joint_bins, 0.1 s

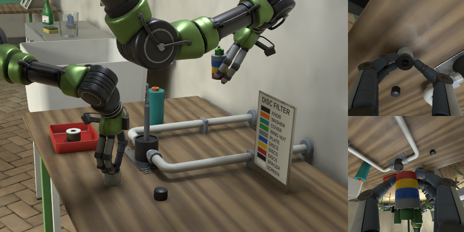R joints 5 27 81 49 -99 148, 585 -147 276, -37 32 -87, -64 -77 0, 37, tips 0 -27 145, 12 27 146, -12 27 146. L joints -60 -3 89 -40 -87 -87, 316 -51 52, -1 0 -100, 87 50 -1, 33, tips 0 25 145, 12 -25 147, -12 -25 147. Torso joints 733. Base. Camera -310 -1112 594, 58 75 -32, 80 -60 3

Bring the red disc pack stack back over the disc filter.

128 128 128 128 128 128 44 128 128 128 128 128 128 128 128 128 128 128 128 128 128 128 68 128 129 128 128 127 129 128 127 129 128 128 128 128
